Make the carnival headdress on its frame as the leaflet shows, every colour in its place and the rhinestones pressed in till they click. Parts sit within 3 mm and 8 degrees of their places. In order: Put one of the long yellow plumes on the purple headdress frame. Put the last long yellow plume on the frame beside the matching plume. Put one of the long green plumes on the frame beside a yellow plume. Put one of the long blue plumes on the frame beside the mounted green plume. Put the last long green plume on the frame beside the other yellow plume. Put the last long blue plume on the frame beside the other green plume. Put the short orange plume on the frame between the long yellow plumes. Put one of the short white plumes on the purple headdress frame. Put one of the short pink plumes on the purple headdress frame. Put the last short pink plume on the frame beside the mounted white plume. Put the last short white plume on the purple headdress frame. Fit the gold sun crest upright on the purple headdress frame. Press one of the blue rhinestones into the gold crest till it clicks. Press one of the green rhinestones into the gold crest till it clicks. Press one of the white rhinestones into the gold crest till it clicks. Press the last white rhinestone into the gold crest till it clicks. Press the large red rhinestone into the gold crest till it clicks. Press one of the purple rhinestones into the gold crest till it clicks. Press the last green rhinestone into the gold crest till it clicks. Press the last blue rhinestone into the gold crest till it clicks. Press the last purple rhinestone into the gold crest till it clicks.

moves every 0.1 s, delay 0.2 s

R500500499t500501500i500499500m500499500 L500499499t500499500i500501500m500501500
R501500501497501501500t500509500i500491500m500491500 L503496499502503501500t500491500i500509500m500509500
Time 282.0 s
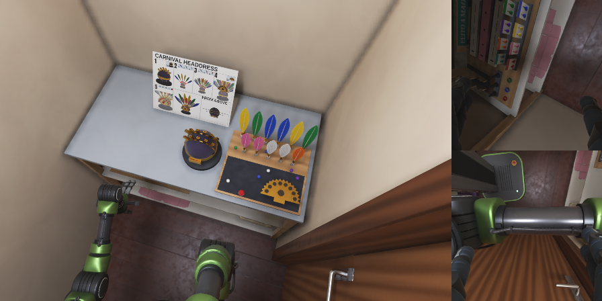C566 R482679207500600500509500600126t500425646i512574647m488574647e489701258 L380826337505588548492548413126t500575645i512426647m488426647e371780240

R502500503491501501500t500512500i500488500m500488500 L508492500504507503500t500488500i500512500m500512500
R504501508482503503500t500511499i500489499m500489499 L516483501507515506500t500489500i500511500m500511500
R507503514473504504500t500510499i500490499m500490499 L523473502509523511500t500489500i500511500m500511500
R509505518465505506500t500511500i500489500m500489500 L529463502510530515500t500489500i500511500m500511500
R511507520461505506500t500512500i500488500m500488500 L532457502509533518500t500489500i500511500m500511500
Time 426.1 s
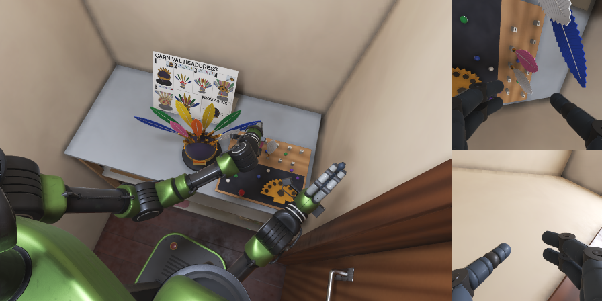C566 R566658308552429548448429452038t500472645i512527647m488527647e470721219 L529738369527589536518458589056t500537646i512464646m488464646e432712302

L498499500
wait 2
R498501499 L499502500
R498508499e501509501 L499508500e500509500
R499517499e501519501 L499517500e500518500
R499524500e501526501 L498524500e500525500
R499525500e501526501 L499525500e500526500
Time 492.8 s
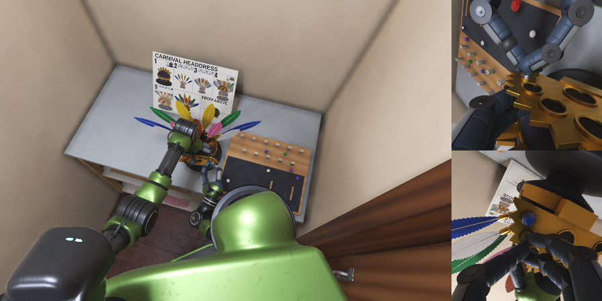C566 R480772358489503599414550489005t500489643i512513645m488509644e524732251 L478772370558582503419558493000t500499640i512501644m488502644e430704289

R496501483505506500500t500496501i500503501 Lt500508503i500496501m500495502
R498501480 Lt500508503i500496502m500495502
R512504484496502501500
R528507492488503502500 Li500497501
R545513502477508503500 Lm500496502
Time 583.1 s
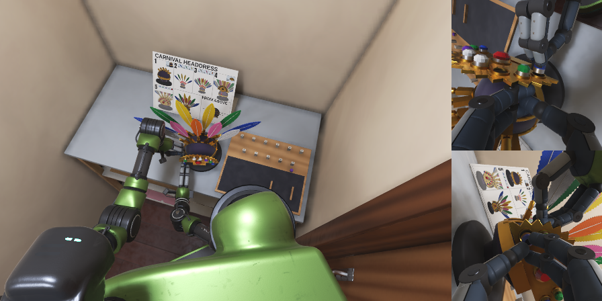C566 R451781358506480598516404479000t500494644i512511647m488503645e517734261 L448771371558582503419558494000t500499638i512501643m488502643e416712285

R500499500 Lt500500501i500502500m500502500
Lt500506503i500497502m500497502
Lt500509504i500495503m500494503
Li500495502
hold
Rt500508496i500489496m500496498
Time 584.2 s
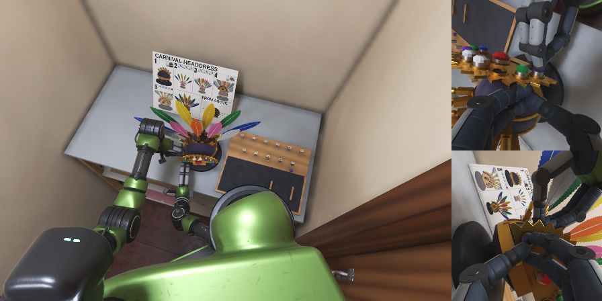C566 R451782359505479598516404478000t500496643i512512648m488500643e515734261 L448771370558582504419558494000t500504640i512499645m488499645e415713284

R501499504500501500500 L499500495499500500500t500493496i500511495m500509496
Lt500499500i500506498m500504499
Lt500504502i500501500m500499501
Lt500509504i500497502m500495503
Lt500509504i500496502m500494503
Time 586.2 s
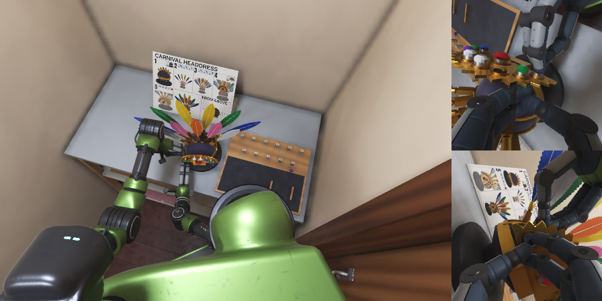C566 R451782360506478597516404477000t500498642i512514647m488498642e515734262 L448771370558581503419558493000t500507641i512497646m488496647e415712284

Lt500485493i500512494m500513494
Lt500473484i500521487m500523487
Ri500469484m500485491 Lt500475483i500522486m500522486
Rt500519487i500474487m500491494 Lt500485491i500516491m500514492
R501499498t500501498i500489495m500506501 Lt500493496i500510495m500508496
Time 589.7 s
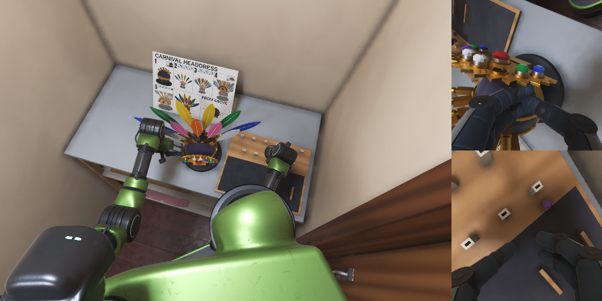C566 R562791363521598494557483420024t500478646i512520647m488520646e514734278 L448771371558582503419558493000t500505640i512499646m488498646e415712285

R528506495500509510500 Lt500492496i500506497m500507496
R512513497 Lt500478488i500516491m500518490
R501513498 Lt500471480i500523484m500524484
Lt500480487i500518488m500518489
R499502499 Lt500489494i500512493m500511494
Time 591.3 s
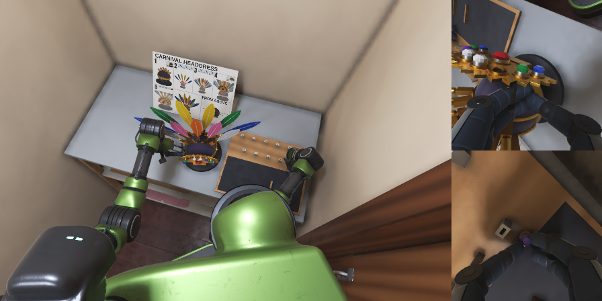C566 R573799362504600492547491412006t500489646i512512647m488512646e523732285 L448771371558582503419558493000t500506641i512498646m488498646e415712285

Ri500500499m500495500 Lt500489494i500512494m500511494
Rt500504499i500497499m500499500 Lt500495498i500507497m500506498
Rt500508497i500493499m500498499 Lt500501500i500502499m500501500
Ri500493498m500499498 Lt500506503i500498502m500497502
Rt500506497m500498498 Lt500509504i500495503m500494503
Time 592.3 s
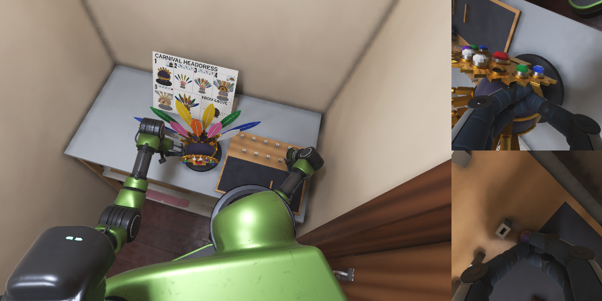C566 R573798362504600492547491412000t500494645i512511647m488505645e523732285 L448771371558582503419558493000t500509642i512497647m488495647e415712285

L503498501t500472481i500523485m500524485
R500498498 L508497503500500501500t500480487i500518489m500518489
R500495498 L513494503t500489493i500512493m500511493
R500492499 L516492501t500495497i500506497m500506497
R500484499500501501500t500506498i500493498m500498500 L515491498t500501501i500502500m500501500
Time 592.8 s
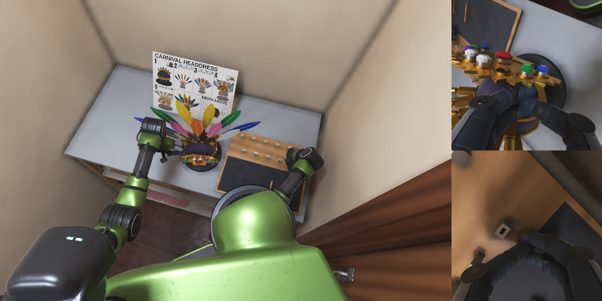C566 R573798361504600492547491412000t500494645i512511647m488505645e523732285 L450770372557582503418557493000t500500638i512502643m488502643e417711286

R500477499 L513492497t500506503i500497502m500497502
R497477499498498497500t500507497i500492497m500497499 L507494498t500509504i500494503m500494503
R491483498495493491500t500508496i500491496m500496498
R484488498491485483500t500509495i500490496
R479489498488479477500m500496498 L500499499
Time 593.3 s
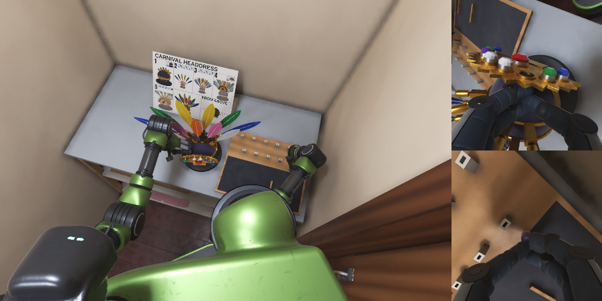C566 R573791361508599490549488414000t500495645i512511647m488504645e522732285 L455768371557582503418557493000t500506641i512497646m488497646e419710286

R476489498485474474500 Lt500492496i500507496m500507496
R475489497484472474500 Lt500479488i500518490m500518490
R476490496483471474500 Lt500471482i500524485m500524485
R476490496483471475500 Lt500480487i500518489m500518489
R476491496483471476500 Lt500489494i500511494m500511494
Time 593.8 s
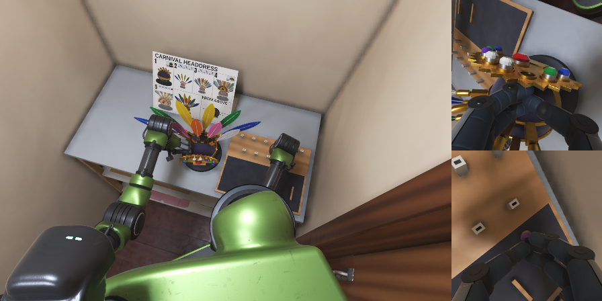C566 R564786360549585481565450443000t500495645i512511647m488504645e513734282 L455768372557582503418557493000t500500638i512501643m488502643e419710287

R475491495482471477500 Lt500495497i500506497m500506497
R475491495482471477500 Lt500500501i500502500m500501500
R475491494481470478500 Lt500506503i500497502m500497502
R476492494481470478500 Lt500509504i500494503m500494503
R476492494481470478500
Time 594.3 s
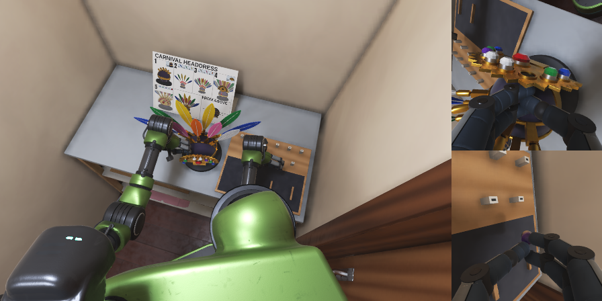C566 R554782359582556491556418491000t500495645i512511647m488504645e508734276 L455768372557582503418557493000t500502639i512500645m488500645e419710287

R476492494480471478500
R475492494480471478500
R475493493480471478500 Lt500492496i500507496m500507496
R475493493479471478500 Lt500478488i500518490m500518490
R474492493479472478500 Lt500471481i500524484m500524484
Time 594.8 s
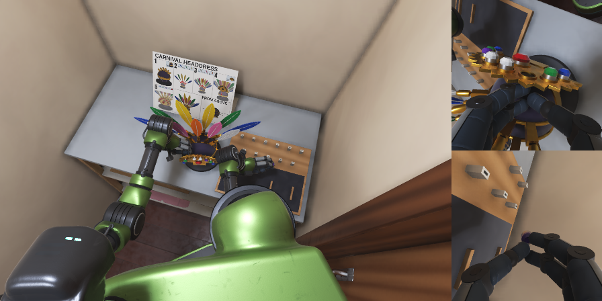C566 R543778358594528520519409536000t500495645i512511647m488504645e507735268 L455768372557582503418557493000t500508642i512497646m488497646e419710287

R474492493479473477500 Lt500479487i500518489m500518489
R473492493479474476500 Lt500489493i500512494m500511494
R473492493479474475500 Lt500495497i500506497m500506497
R472492493480474475500 Lt500501500i500502500m500502500
R471493493480475474500 Lt500506503i500497502m500497502
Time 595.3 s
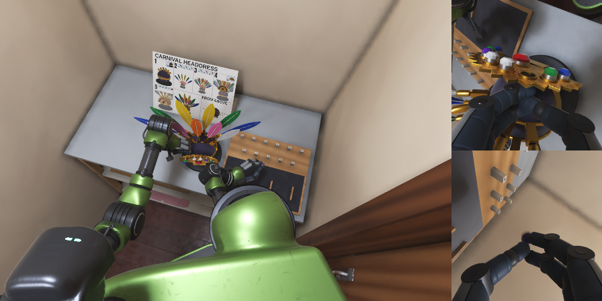C566 R531774356584507553468428561000t500495645i512511647m488504645e510735260 L455768372557582503418557493000t500500638i512501644m488501643e419710287

R470493493480476473500 Lt500509504i500494503m500494503
R469493493481476471500
R467492493482477470500
R465493492483478469500
R462493493484479468500 Lt500491497i500507497m500507497
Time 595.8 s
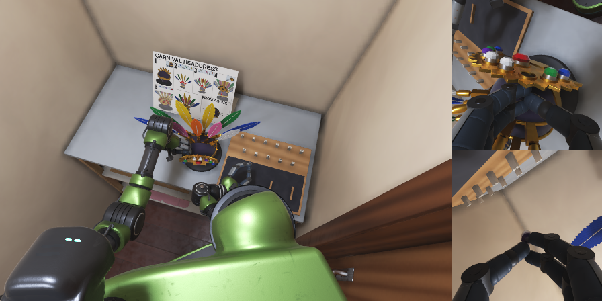C566 R517771354559498580423471556000t500495645i512511647m488504645e516734254 L455768372557582503418557493000t500509642i512496647m488496647e419710287

R460493493485480467500 Lt500478488i500518490m500518490
R457493493486481465500 Lt500471481i500524485m500524485
R454494493487482464500 Lt500479486i500518488m500518488
R449495493489482463500 Lt500488493i500512493m500512493
R444495493490483463500 Lt500495497i500506497m500506497
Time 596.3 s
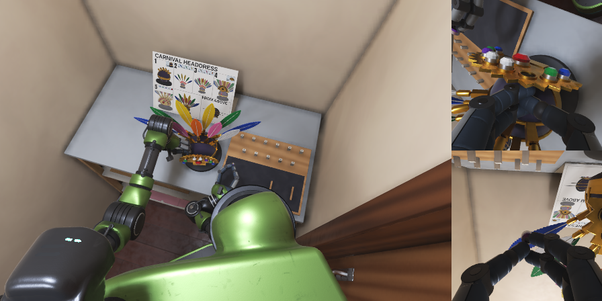C566 R498768352531496595409527530000t500495645i512511647m488504645e521733254 L455768372557582503418557493000t500499638i512502643m488502643e419710287

R438497493492484463500 Lt500501500i500502500m500502500
R435498494493486465500 Lt500506503i500497502m500497502
R435500496494488468500 Lt500509504i500494503m500494503
R437501498494490473500
R447502502495493479500
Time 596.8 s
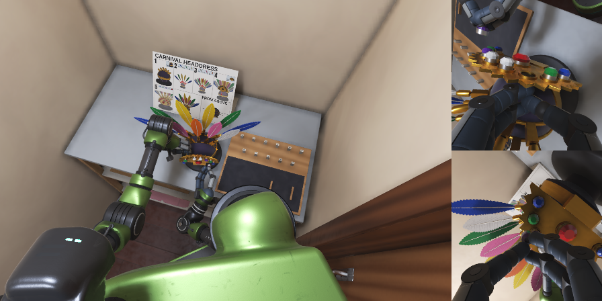C566 R471767350507499600433574505000t500495645i512511647m488504645e519734260 L455768372557582503418557493000t500503640i512499645m488499645e419710287

R460501506496495485500
R478500512 Lt500491496i500507496m500507496
R492499517 Lt500478488i500518490m500518490
R500499514 Lt500471481i500524485m500524485
Lt500479487i500518489m500518489
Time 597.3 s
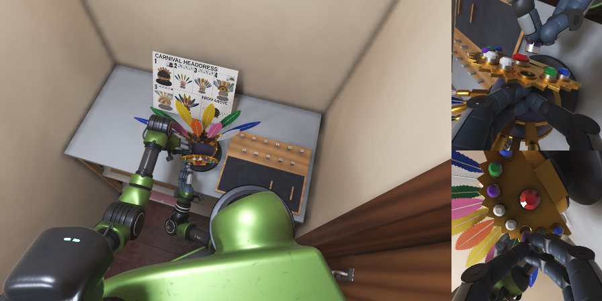C566 R455768353500504600450587497000t500495645i512511647m488504645e512735264 L455768372557582503418557493000t500506641i512498645m488498645e419710287

Lt500488493i500512494m500512494
R500499499 Lt500495497i500507497m500507497
Lt500500499i500502500m500502500
Lt500505502i500497501m500497501
R499499501 L499499497t500508504i500494503m500494503
R499498504501499501500 L499499495i500495502
R499498505 L499500494t500507503m500496502
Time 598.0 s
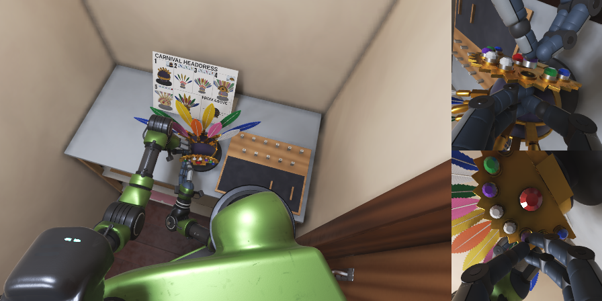C566 R456768356500504600450587496000t500495645i512511647m488504645e511735264 L455768371557582503418557493000t500503639i512499645m488499645e419710287

R499498504 L499500494
R499498503 Lt500492496i500507496m500508496
Lt500478488i500518490m500518490
Lt500471481i500525484m500524484
R500499500 Lt500480487i500520488m500518488
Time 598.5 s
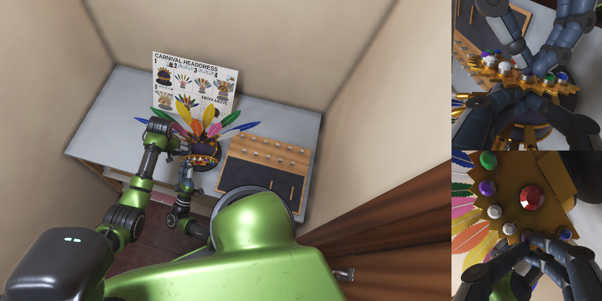C566 R455767358499504600449586496000t500495645i512511647m488504645e510735265 L455768370557582503418557493000t500503640i512498645m488499645e419711285

Lt500489493i500513492m500512493
Lt500495497i500508496m500506497
Lt500501501i500503499m500502500
Rt500510495i500488495m500495498 Lt500506503i500499501m500497502
R500498501498498500500t500520488i500480491m500488494 L499499497t500509504i500496502m500494503
R500497503494496500500t500530479i500471485m500480488 L500499496i500496502
R501497504494496500500t500531477i500470483m500480487 L500500495t500508503
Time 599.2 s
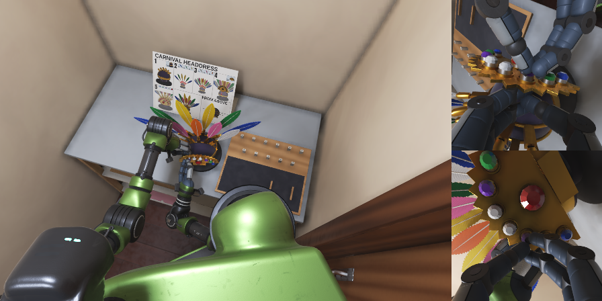C566 R455767358498504600449586496000t500495645i512511647m488502644e511735264 L455768370557582503418557493000t500502640i512498645m488499645e419711285

R501498504 L500500494
Rt500530478m500483490 Lt500499500i500499500m500502499
Lt500485492i500511494m500513493
Lt500473483i500520487m500523486
R500499504 Lt500475483i500522486m500522486
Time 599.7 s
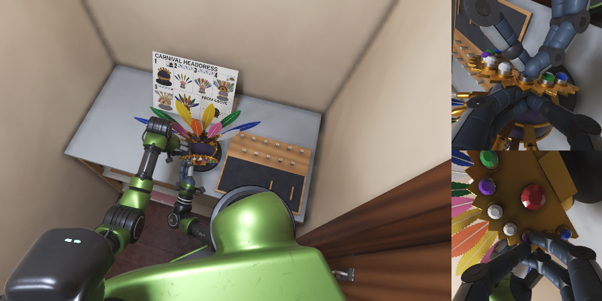C566 R456767359495510599450586489000t500497643i512513648m488499642e514735262 L455768370557582504418557493000t500506641i512498646m488498645e419712285

L500500494t500485491i500516491m500515492
Lt500493496i500511494m500509496
Lt500498499i500506497m500504498
R500499506 L499501492t500503502i500502500m500500501
R500499509 L499501489t500509504i500497502m500495503
R500498511 L499501487t500509504i500497502m500495503
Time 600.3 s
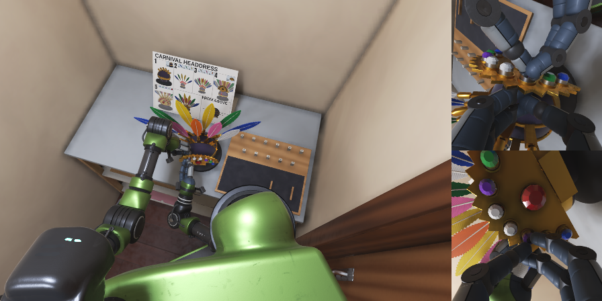C566 R456767359495510599450586489000t500497643i512513648m488499643e514735262 L455768370557582504418557493000t500501638i512499645m488501644e419712284

R500499512 L500501486t500508503
R500499513 L501502485m500497501
Lt500492496i500507496m500507496
Lt500478488i500517489m500518489
Lt500471481i500525483m500524484
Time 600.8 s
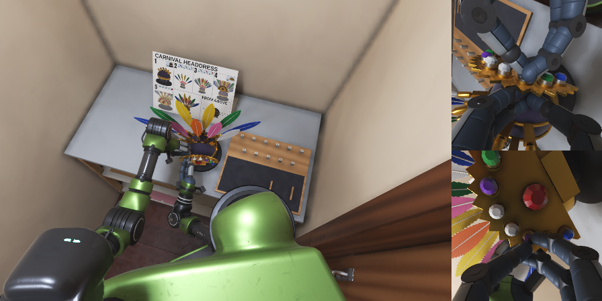C566 R456766359495510599450586489000t500498642i512515647m488499643e515734262 L455767369557582506418557493000t500509642i512496647m488496647e418713283

R499501509t500527481 L500502490t500481488i500521487m500518489
R499501504 L500502494t500490494i500516491m500512494
R499501501 L500502497t500497498i500511494m500506497
R499501499 L500501500t500502501i500506497m500502500
L500500501t500507504i500501500m500497502
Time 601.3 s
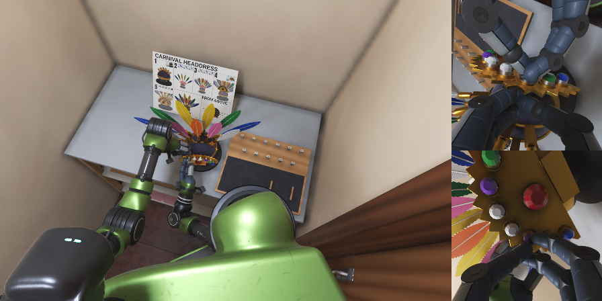C566 R456766359495510599450586489000t500498642i512514647m488499642e514734262 L455768370557582505418557493000t500498637i512499645m488501643e419712284

R500500499 Lt500510505i500497502m500494504
R500500499 L499500499t500510504m500494503
Li500497501
hold
Lt500492497i500507496m500507496
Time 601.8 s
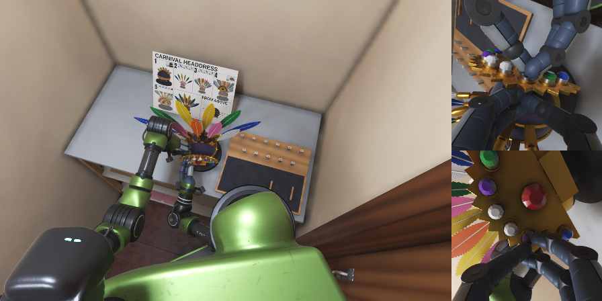C566 R456767359495510599450586489000t500497643i512513647m488498642e514735262 L455768370557582503418557493000t500506641i512498647m488496647e419711285

Lt500478488i500517490m500518489
Lt500471481i500524484m500525484
L501499499t500480487i500519488m500518489
Lt500489494i500513493m500511494
Lt500495497i500507496m500506497
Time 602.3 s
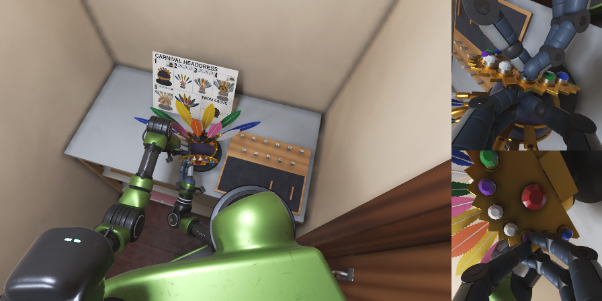C566 R456767359495510599450586489000t500497643i512513647m488498642e514735262 L455768370557582503418557493000t500500638i512501644m488501643e419711285

Lt500501500i500503499m500501500
Lt500506503i500498502m500497502
Lt500509504i500495503m500494503
Rt500527481i500470485m500486491 L498497499i500494503m500494503
R499500498t500515490i500480491m500496497 L493490498t500511504i500491503m500490503
Rt500496499i500495497m500510502 L487481498t500513503i500486502m500487502
R499500497t500487502i500503499m500517504 L482472498499501500500t500510502i500487501m500488501
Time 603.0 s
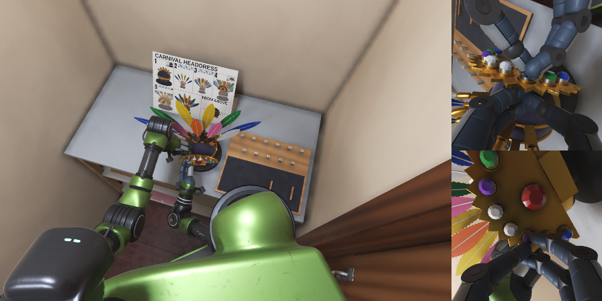C566 R456767359495510599450586489000t500497643i512513647m488498642e514735262 L455767370557582503418557493000t500507641i512497647m488496647e419711285

R499500496501501500500t500486503i500505500 L477468498500500500500i500492500m500492500
R498501493505503500500 L472468498503497498500t500502501i500496499
R497502488507504500500t500496501i500502501 L463471497508492494500t500500501i500499499m500499499
R497502481 L450470496514486489500t500499501m500501499
R499501479502501500500 L439469493520481485500
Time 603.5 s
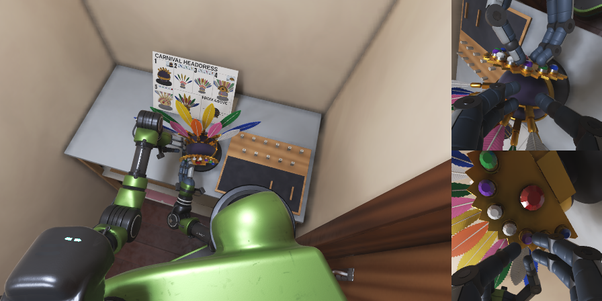C566 R456767357497507600449586493016t500483646i512516646m488515646e512735264 L446756370558581506419558493018t500519644i512484647m488483648e413714283

R504501484498499500500 L434466489524477483500i500501500
R510502492494499500500 L434464485526475483500t500499500
R516503499491498500500 L436462483527474484500
R518503505490497500500 L438461480527473485500t500499501m500501500
R513502510 L441460478527473486500
